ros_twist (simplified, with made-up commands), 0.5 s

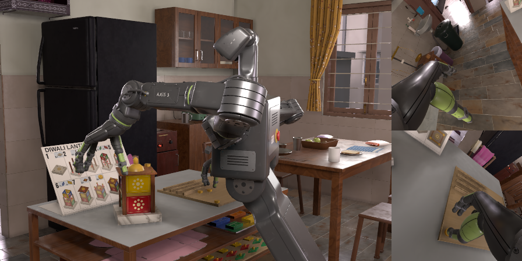R 262 -431 98, 0 1 -100, 82 -57 -1, 37, tips 15 21 125, 24 73 126, 6 73 125, -10 40 66, -21 40 59. L 311 398 326, 1 0 -100, -100 0 -1, 96, tips 15 12 123, 21 -106 124, 4 -106 125, -13 -107 122, -28 -104 102. Base. Camera -273 1419 574, 31 -94 -12, -95 -31 1

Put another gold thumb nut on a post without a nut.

right_twist: {linear: {x: -0.049, y: -0.038, z: -0.074}, angular: {x: -0.01, y: 0.00, z: 0.34}}
right_gripper: {position: 0.037}
right_thumb: {thumb_x: 0.000, thumb_y: 0.000, thumb_z: 0.000}
right_index: {index_x: 0.000, index_y: 0.000, index_z: 0.000}
right_middle: {middle_x: 0.000, middle_y: 0.000, middle_z: 0.000}
right_ring: {ring_x: 0.000, ring_y: 0.000, ring_z: 0.000}
right_little: {little_x: 0.000, little_y: 0.000, little_z: 0.000}
left_twist: {linear: {x: 0.000, y: 0.000, z: 0.000}, angular: {x: 0.00, y: -0.01, z: 0.00}}
left_gripper: {position: 0.096}
left_thumb: {thumb_x: 0.000, thumb_y: 0.000, thumb_z: 0.000}
left_index: {index_x: 0.000, index_y: 0.000, index_z: 0.000}
left_middle: {middle_x: 0.000, middle_y: 0.000, middle_z: 0.000}
left_ring: {ring_x: 0.000, ring_y: 0.000, ring_z: 0.000}
left_little: {little_x: 0.000, little_y: 0.000, little_z: 0.000}
cmd_vel: {linear: {x: 0.000, y: 0.000}, angular: {z: 0.000}}
